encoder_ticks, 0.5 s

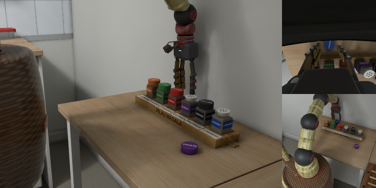R joints -28 50 28 58 -1 39 8, 688 350 71, 8 3 -100, 36 -93 0, 62. Torso joints 322. Base. Camera 325 -761 416, 16 94 -31, 99 -16 1
1727,2619,2367,2706,2035,2493,2137,62,322,0,0,2048

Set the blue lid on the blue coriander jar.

1727,2634,2370,2698,2036,2477,2135,62,322,0,0,2048
